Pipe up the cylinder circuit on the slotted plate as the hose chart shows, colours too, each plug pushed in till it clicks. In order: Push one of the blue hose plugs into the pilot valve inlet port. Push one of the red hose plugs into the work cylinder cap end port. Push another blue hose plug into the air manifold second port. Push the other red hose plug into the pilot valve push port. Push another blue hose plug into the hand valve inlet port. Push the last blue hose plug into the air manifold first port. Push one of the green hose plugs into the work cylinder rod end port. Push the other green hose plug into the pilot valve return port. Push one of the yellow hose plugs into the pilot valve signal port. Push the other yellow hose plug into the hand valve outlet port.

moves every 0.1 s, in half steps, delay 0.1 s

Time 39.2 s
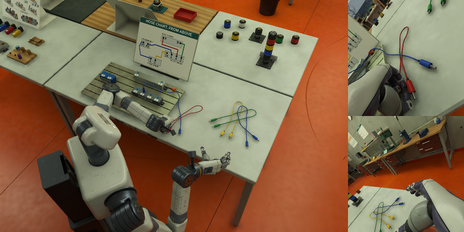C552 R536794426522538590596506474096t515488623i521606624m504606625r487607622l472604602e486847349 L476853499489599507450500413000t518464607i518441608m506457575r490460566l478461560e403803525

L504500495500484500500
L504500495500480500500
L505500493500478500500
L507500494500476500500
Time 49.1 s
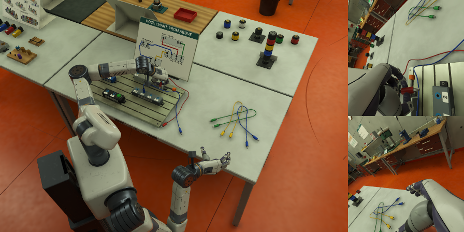C552 R536794426522538590596506474096t515488623i521606624m504606625r487607622l472604602e486847349 L466816560486593533402492482002t518466606i520443608m507455563r490457556l478458551e368769525

L436488582540492508500
L435488579538492507500t501490495e464488483
L435490579539492505500t501491495e465488481
L433490578541492506500e465492481
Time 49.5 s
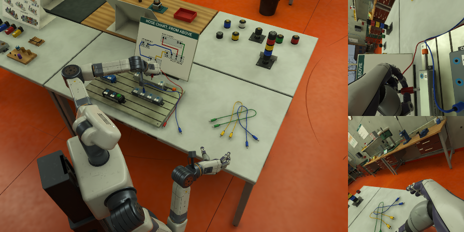C552 R536794426522538590596506474096t515488623i521606624m504606625r487607622l472604602e487847349 L453813577480581555403493475002t518466606i520443608m507455563r490457556l478458551e360766521

L431496578541492506500e471486482
L432504576539492505500t501490495e473486482
L433522574537492504500t501491496e481492488
L440534568533492505500t501489494i500510494
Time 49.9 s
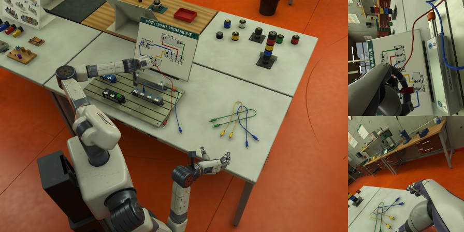C552 R536794426522538590596506474096t515488623i521606624m504606625r487607622l472604602e487847350 L440812593474562573405497468002t518466606i520443608m507455563r490457556l478458551e355764518

L452548554523496503500t501490495i500509495
L466556536t501491496
L482554518504500500500
L492542510
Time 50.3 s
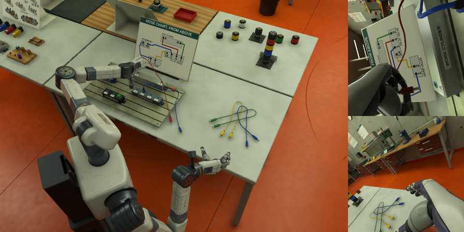C552 R536794426522538590596506474096t515488623i521606624m504606625r487607622l472604602e487847349 L431822603471552580406500466002t518466606i518443608m507455563r490457556l478458551e356765519

L499524502
hold
hold
hold
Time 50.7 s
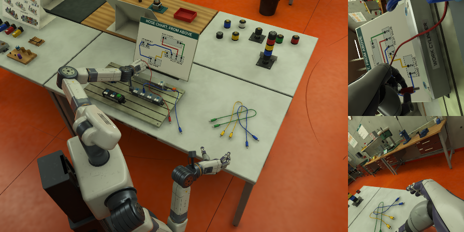C552 R536794426522538590596506474096t515488623i521606624m504606625r487607622l472604602e487847349 L430826604471552581406500466002t518466607i518443608m507455563r490457556l478458551e357765519

hold
L501504503506500502500
L504508502510500502500
L504510502513502501500
